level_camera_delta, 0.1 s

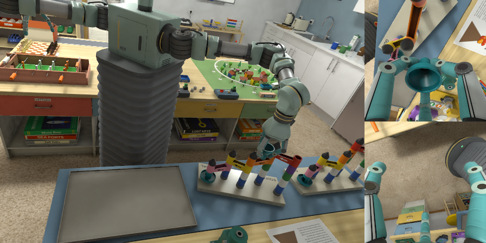R -709 409 1275, 0 100 0, 86 0 -51, 142, tips 0 -82 147, 71 41 147, -71 41 147. L 399 512 643, 0 100 0, 92 0 -39, 25, tips 0 19 145, 18 -11 145, -18 -11 145. Base. Camera 777, 10 55 83, 98 -17 0

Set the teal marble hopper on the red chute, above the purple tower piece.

R500500500 L578477517500500499485t500482490i476514485m524514485 B500500500
